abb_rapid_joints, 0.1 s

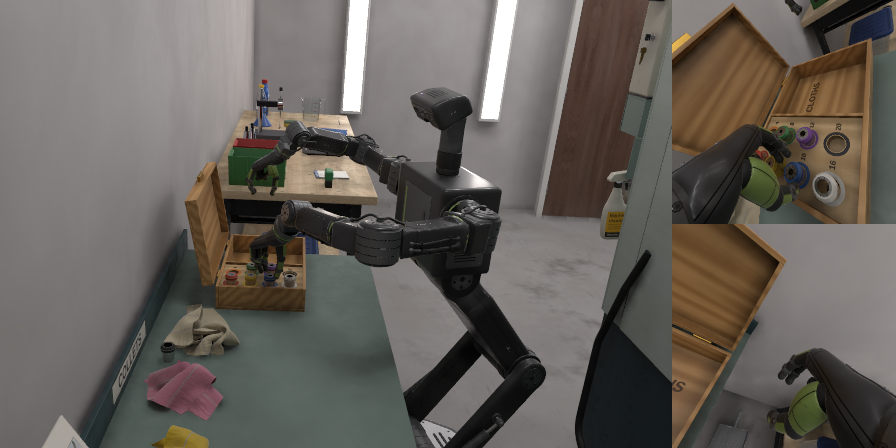R joints 95 90 -78 114 -111 81 -132, 427 -469 188, 1 1 -100, 90 -43 0, 46, tips 15 16 124, 23 77 126, 6 77 125, -10 41 66, -22 39 59. L joints 96 23 -98 97 -97 48 -161, 486 -47 100, 1 0 -100, -51 86 -1, 36, tips 15 -22 125, 24 -72 126, 7 -72 125, -10 -40 64, -22 -40 57. Torso joints 397. Base. Camera 797 1400 792, -30 -89 -35, -95 30 7
T_ROB_R: MoveAbsJ [95.0,90.0,-77.7,113.7,-110.6,80.7,-131.7], vmax, fine, tool0;
T_ROB_R: g_MoveTo 45.6;
T_ROB_R: Set_thumb [15.3,16.4,124.1];
T_ROB_R: Set_index [23.3,76.8,125.7];
T_ROB_R: Set_middle [6.1,77.2,125.4];
T_ROB_R: Set_ring [-9.7,40.6,65.6];
T_ROB_R: Set_little [-21.5,39.0,59.4];
T_ROB_L: MoveAbsJ [96.0,23.1,-97.7,96.9,-97.1,48.1,-160.9], vmax, fine, tool0;
T_ROB_L: g_MoveTo 35.6;
T_ROB_L: Set_thumb [15.0,-21.6,124.6];
T_ROB_L: Set_index [23.6,-72.4,125.9];
T_ROB_L: Set_middle [6.6,-72.1,125.3];
T_ROB_L: Set_ring [-9.8,-40.0,63.9];
T_ROB_L: Set_little [-21.9,-39.5,57.1];
Set_torso [397.3];
Set_base [0.0,0.0,0.0];

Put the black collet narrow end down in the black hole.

T_ROB_R: g_MoveTo 45.8;
T_ROB_R: Set_thumb [15.3,16.2,124.1];
T_ROB_R: Set_index [23.3,76.9,125.7];
T_ROB_R: Set_little [-21.1,39.5,59.0];
T_ROB_L: MoveAbsJ [97.3,23.3,-96.6,97.0,-95.3,49.5,-161.5], vmax, fine, tool0;
T_ROB_L: g_MoveTo 35.1;
T_ROB_L: Set_thumb [14.9,-22.1,124.6];
T_ROB_L: Set_index [23.5,-72.2,125.9];
T_ROB_L: Set_middle [6.7,-72.0,125.3];
T_ROB_L: Set_ring [-9.8,-40.3,65.2];
T_ROB_L: Set_little [-20.9,-39.5,58.6];
